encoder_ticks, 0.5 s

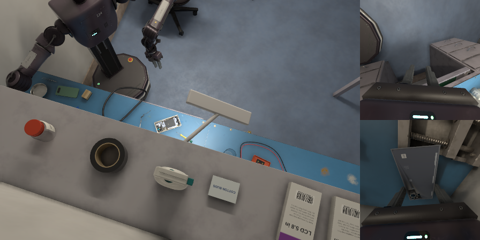R joints 45 77 -37 16 -77 -22 -30, 231 -820 30, -13 -17 -98, 78 -62 0, 75. L joints 76 59 -94 130 -69 -36 -100, 412 176 36, 39 -5 -92, 89 29 36, 30. Torso joints 647. Base. Camera 1109 -254 1459, -21 19 -96, 67 74 0
2565,2925,1633,2225,1172,1794,1704,75,2908,2722,977,3523,1268,1634,909,30,647,0,0,2048

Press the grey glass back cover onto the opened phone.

2602,2969,1640,2278,1109,1761,1735,73,2908,2722,977,3523,1268,1635,908,30,647,0,0,2048
